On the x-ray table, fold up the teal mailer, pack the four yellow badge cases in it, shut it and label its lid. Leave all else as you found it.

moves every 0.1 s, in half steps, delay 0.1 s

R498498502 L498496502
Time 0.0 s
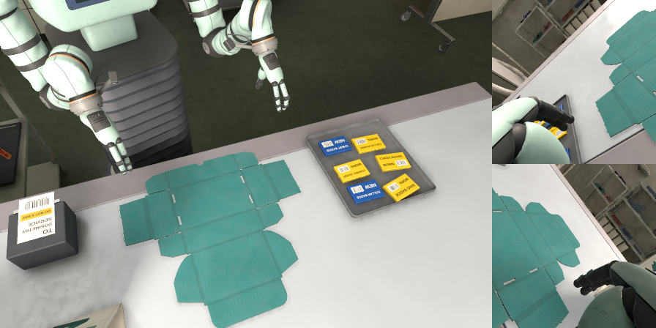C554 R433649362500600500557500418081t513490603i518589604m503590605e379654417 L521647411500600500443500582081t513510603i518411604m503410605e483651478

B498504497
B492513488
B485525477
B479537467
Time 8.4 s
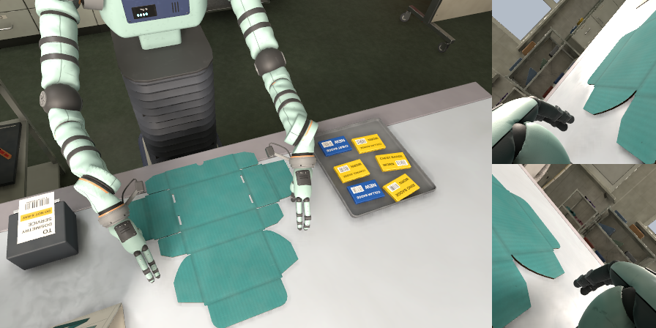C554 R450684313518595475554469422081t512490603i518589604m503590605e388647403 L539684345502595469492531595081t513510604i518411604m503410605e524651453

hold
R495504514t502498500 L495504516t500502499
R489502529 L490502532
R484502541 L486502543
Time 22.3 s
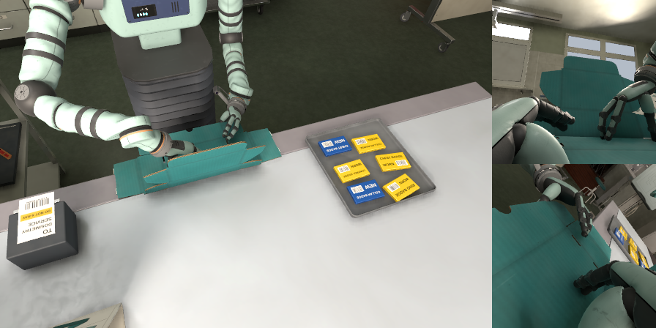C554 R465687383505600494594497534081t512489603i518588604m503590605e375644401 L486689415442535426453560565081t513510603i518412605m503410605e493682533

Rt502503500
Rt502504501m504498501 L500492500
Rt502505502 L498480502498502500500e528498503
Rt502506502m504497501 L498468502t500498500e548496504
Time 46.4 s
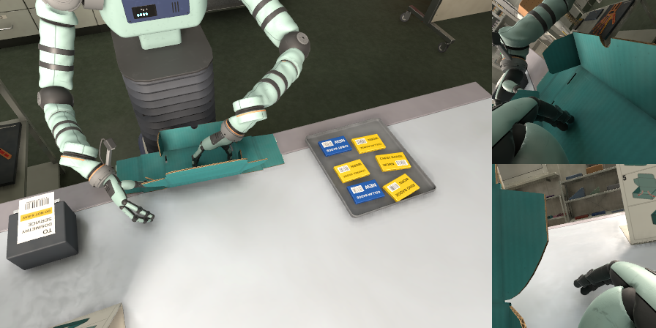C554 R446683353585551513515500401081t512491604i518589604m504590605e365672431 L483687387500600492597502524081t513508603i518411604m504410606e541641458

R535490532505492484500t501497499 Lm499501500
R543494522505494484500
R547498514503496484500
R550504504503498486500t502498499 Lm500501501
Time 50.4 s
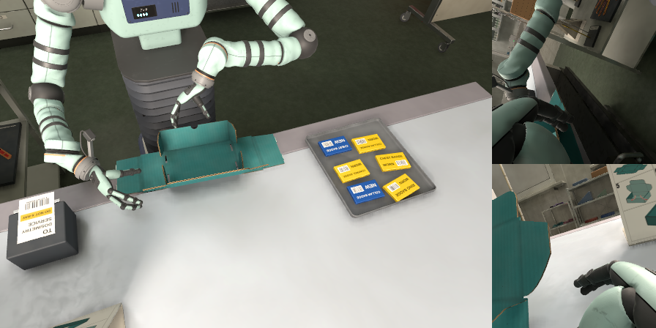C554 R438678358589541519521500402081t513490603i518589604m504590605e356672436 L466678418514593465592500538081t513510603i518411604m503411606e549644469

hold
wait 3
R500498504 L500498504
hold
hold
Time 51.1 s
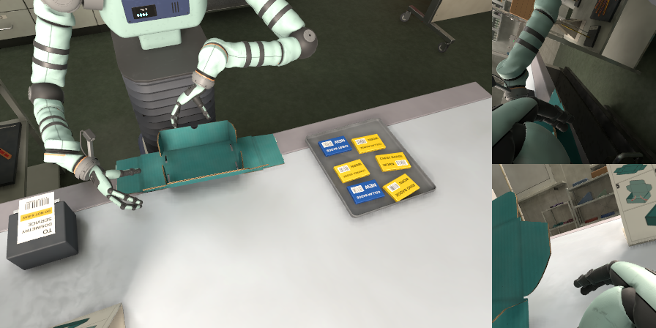C554 R438678359589541519521500402081t513490603i518589604m504590605e356672436 L466679418514593465592500538081t513510603i518411604m503411606e549644469

R500496502 L502496502
hold
hold
Rt500497499i500504499m500502500
Rt500490496i500511495m500507497
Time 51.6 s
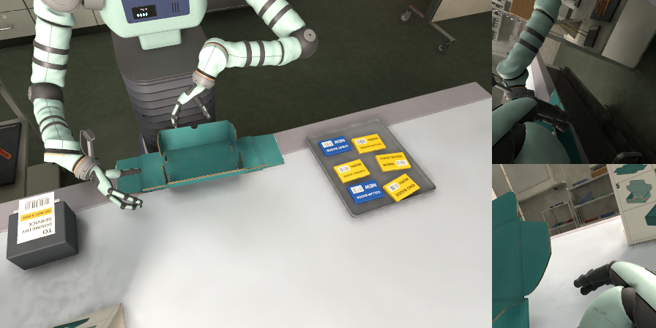C554 R438678359589541519521500402081t513490603i518589604m504590605e356672436 L467678418514593465592500538081t513510603i518411604m503411606e549644470

Rt499484491i500518489m500515491
Rt499483488i500516488m500516489
Rt498488490i500512491m500511492
Rt499494493i500508492m500508493
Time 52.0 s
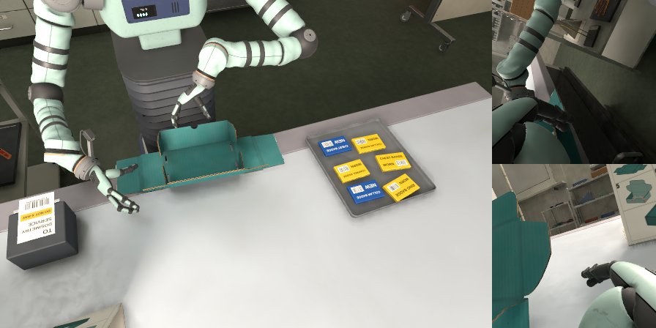C554 R438678359589541519521500402081t512473594i518606595m503605596e356672436 L467678418514593465592500538081t513510603i518411604m503411606e549644470

Ri500503496
Rt501499498
R502496504502500500500t502499499
R506496508510502496500 L498498504
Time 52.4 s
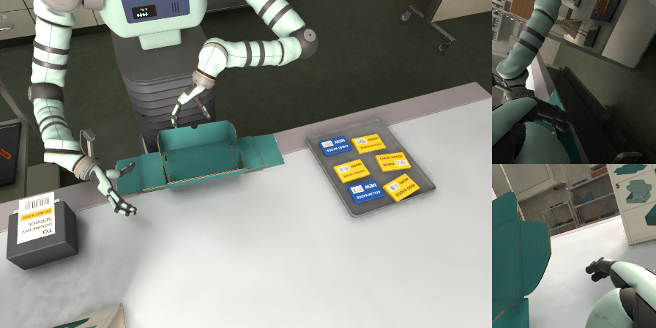C554 R438678359589541519521501402081t512469589i518610590m503610591e356672436 L467678418514593465592500538081t513510603i518411604m503411606e549644470

R511494515520502491500 L498496508
R519492525533504486500
R524492533543506480500
R528492537547506478500
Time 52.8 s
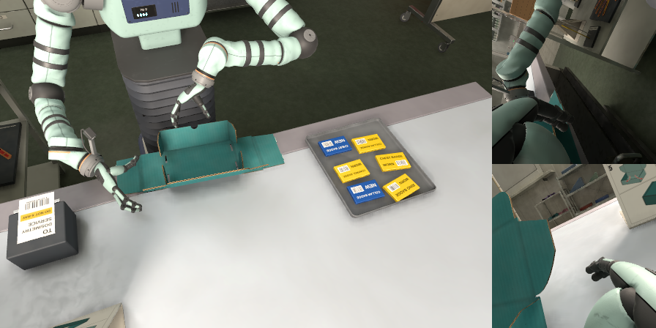C554 R441676363593529524519518403081t513469589i518610589m503610591e356672436 L466678419514593465592500538081t513510603i518411604m503411606e549644470

R530492537545506478500
R537494532533504484500
R545494524518502491500e532514506
R551496518
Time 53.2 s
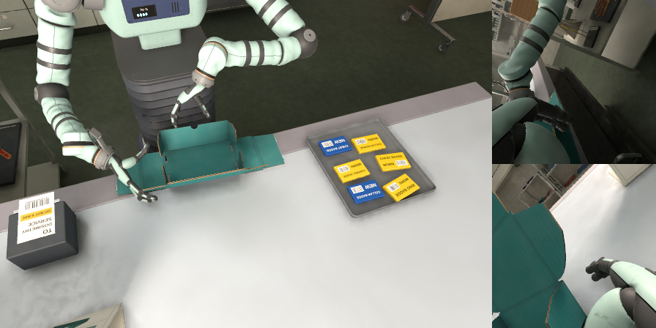C554 R449675370596509525520542412081t513469589i518610589m503610591e358674439 L466678419514593465592500538081t513510603i518411604m503411606e549644470

R551496516
R541496514500500500500
R527496511 L500496500
R513496513496500502500 L502490492
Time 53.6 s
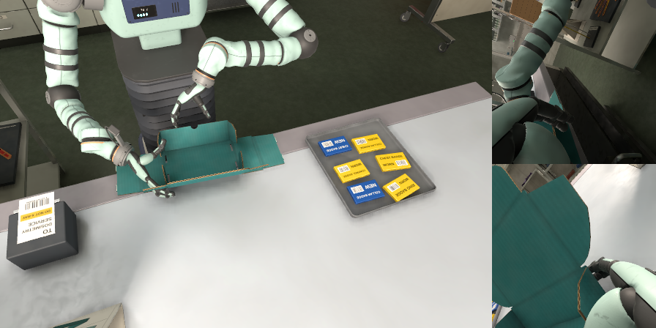C554 R459675373596507525520544412081t513469589i518610589m503610591e366677439 L467678418514593465592500538081t513510603i518411604m503411606e549644470

R501494516490500504500 L505484482
R495494518488500505500 L505484476
R495494522490498506500 L505488474
R495494522490498506500 L507492476
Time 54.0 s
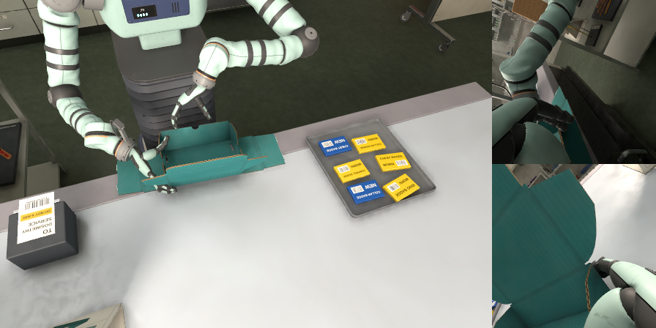C554 R459674376596512525519539410081t513469589i518611589m503610591e366678441 L468676414514593465592500538081t513510603i518411604m504411606e549642468

R497494522488498505500i500499501 L507496478m500499499
R497494520486498505500 L505498482
R497492516488498503500 L503498484
R500494506492494502500 L498498490500496498500m499499500
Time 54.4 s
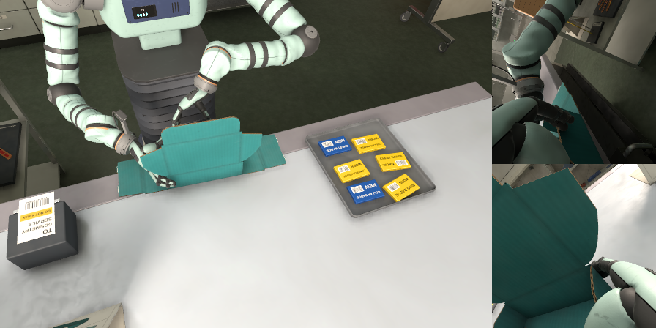C554 R458674380595518525518531407081t513469589i518611589m503610591e364678444 L469676409514593465593500538081t513510603i518411604m504411605e549640466

R502498494498490502500 L494498492500492498500
R505498486500486500500i500498501 L492496490500486500500
R507498480500484500500 L491496488500482500500
R509496478500480500500 L487498485500480500500m498498500
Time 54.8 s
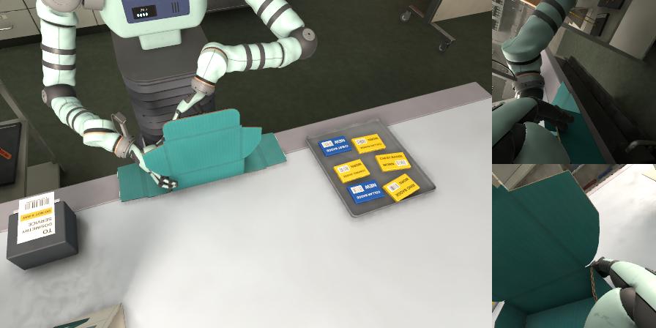C554 R459674378593519532526529408081t513469589i518610589m504611591e363676440 L468676407517593467589500545081t513510603i518411604m504411605e547640464

R511496478500480500500i500499501 L487498485500478500500
R509496482500482500500 L491496488500482500500
R507496488500486500500 L492496492498486500500
R504494494 L496496496
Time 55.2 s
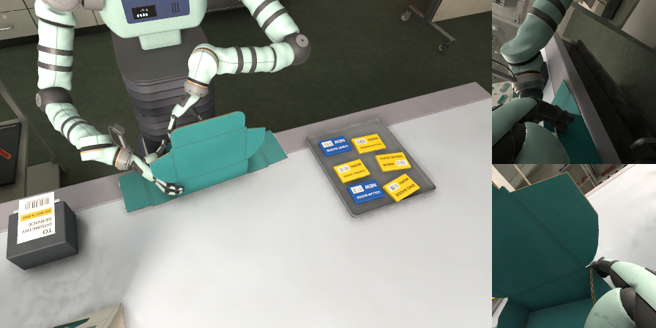C554 R461674374587519546539529413081t513469589i518610590m504611591e364671430 L466676403522593470582499557081t513510603i518411604m503410605e542643460

hold
hold
Ri500500501 L500498502
R498498502498500500500
R498500504496500500500
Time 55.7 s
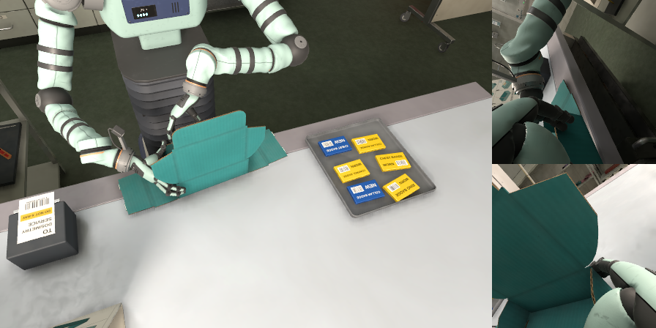C554 R461674373586519547541529413081t513469589i518611590m504611591e365670428 L465676403522593470581500559081t513510603i518411604m503410605e541643459

R500500504494498498500 Lm500499500
R498502504490498494500 Lm500499500
R496506504488498493500 Lm500500501
R498506506486498493500i501498501 Lm500500501
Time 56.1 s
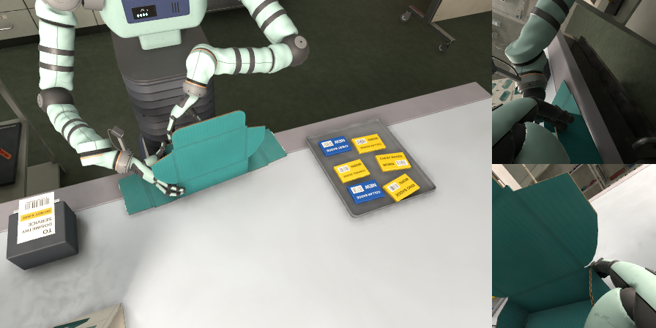C554 R461675373586519547542523412081t513469589i518611590m504611591e366671429 L465676403522593470581500559081t513510603i518411604m504410605e541643459

R498506506486498493500 Lm499500500
R498504504488498493500 Lm499500499
R498502504492498496500i500498500 L502496504m499499499
R498500504496498498500t497500500 L503496518
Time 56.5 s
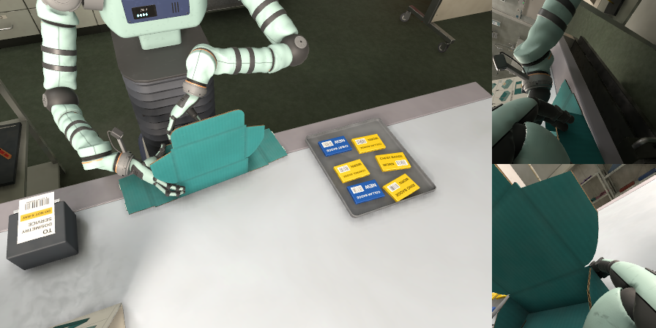C554 R460676374586520546545513411081t516469589i518610590m504611591e367674432 L465676403522593470581500559081t513510603i518411604m504411605e541643459

Rt495500500 L508498534
Rt494500500 L528496553
Rt493500500 L553492567
Rt492501500i500500501 L575490572
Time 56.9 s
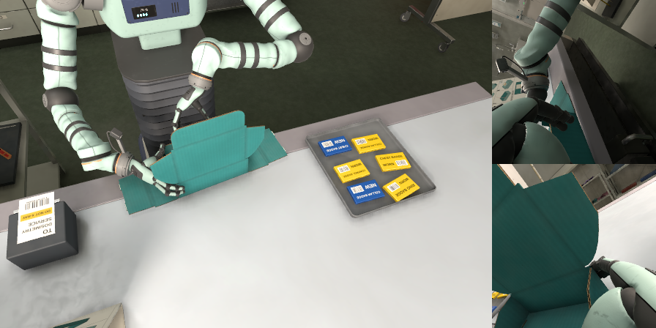C554 R460676374586519547545512412081t517468589i518609589m504611591e367674432 L470675412522593470581500559081t513510603i518411604m503410605e545644464

Rt492501500 L587490570t500498501i500505501m500503500
Rt491501500i499500501 L589494564498498506500t500492501i500511501m500509500
Rt491501500 L584502554495498516500t500488501i500513501m500512500
Rt491501500 L572514543489496529500t500489501i500505500m500511500
